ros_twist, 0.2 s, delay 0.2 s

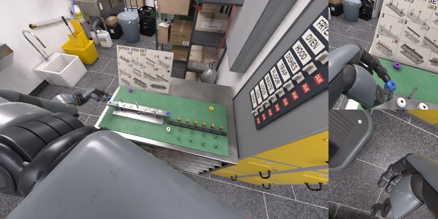R 13 -338 702, -78 0 -62, 62 1 -78, 32, tips 17 23 124, 26 71 125, 6 71 124, -15 71 121. L 334 597 1012, 47 -59 -65, -74 -66 6, 3, tips 17 -33 124, 25 -60 125, 6 -45 63, -14 -43 56. Base. Head 31 57. Camera 110 36 1619, 46 27 -84, 51 -86 0

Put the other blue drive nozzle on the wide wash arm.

right_twist: {linear: {x: 0.000, y: 0.000, z: 0.000}, angular: {x: 0.00, y: 0.00, z: 0.00}}
right_gripper: {position: 0.031}
right_thumb: {thumb_x: 0.000, thumb_y: 0.000, thumb_z: 0.000}
right_index: {index_x: 0.000, index_y: 0.000, index_z: 0.000}
right_middle: {middle_x: 0.000, middle_y: 0.000, middle_z: 0.000}
right_ring: {ring_x: 0.000, ring_y: 0.000, ring_z: 0.000}
left_twist: {linear: {x: -0.005, y: 0.014, z: 0.006}, angular: {x: -0.50, y: -0.11, z: 0.26}}
left_gripper: {position: 0.000}
left_thumb: {thumb_x: 0.000, thumb_y: 0.000, thumb_z: 0.000}
left_index: {index_x: 0.000, index_y: 0.000, index_z: 0.000}
left_middle: {middle_x: 0.000, middle_y: 0.000, middle_z: 0.000}
left_ring: {ring_x: 0.000, ring_y: 0.000, ring_z: 0.000}
cmd_vel: {linear: {x: 0.000, y: 0.000}, angular: {z: 0.00}}
head: {pan: 0.00, tilt: 0.00}
